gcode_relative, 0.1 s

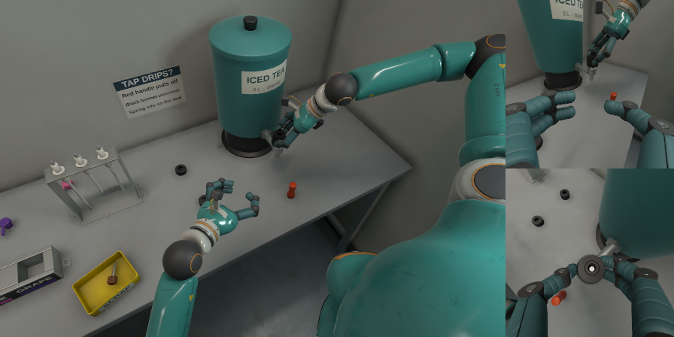R 506 -290 165, 49 20 -84, 47 -88 6, 31, tips 0 -25 145, 12 21 145, -12 25 146. L 459 -77 171, 26 -93 -27, -96 -27 0, 36, tips 0 27 130, 12 -26 130, -12 -26 131. Base. Camera 174 204 756, 41 -47 -78, -74 -67 1

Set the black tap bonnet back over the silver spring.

T1 G91 G1 X0.7 Y0.2 Z-0.1 A0.0 B0.1 C-7.8 S16.2
T2 G91 G1 X0.0 Y0.0 Z0.0 A0.0 B0.0 C0.0 S36.3
